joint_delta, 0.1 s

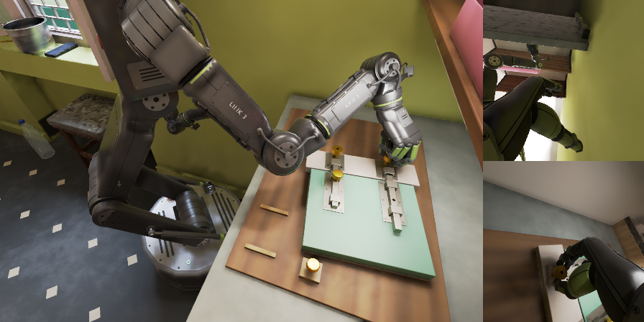R joints 33 29 -13 88 -4 -109 75, 515 -424 875, -1 2 -100, 21 -98 -2, 22, tips 15 26 124, 24 64 126, 6 64 126, -10 40 65, -21 39 58. L joints -5 34 -79 71 -133 -101 25, 228 188 797, 62 28 73, -45 89 3, 96, tips 15 12 123, 21 -106 124, 4 -106 125, -13 -107 122, -28 -104 102. Torso joints 432. Base. Camera -2 -711 1344, 24 65 -72, 92 -38 -3

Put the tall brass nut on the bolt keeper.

R499502498501506509489499i500500500r500500500l500500500
